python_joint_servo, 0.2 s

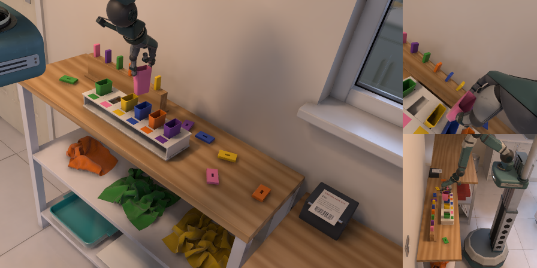R joints -7 50 122 -30 6, 540 80 204, 0 6 -100, 100 4 1, 32, tips 15 15 124, 15 80 125, 6 44 65. Torso joints 936. Camera -194 -680 737, 67 46 -58, 64 -75 15
arm.servo_j([-0.127, 0.880, 2.127, -0.520, 0.105])
arm.gripper.move(0.032)
arm.move_thumb(0.015, 0.015, 0.124)
arm.move_index(0.015, 0.080, 0.125)
arm.move_middle(0.006, 0.044, 0.065)
torso.move(0.936)

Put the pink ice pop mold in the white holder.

arm.servo_j([-0.242, 0.912, 2.118, -0.547, 0.132])
arm.gripper.move(0.017)
arm.move_thumb(0.016, 0.021, 0.124)
arm.move_index(0.016, 0.074, 0.125)
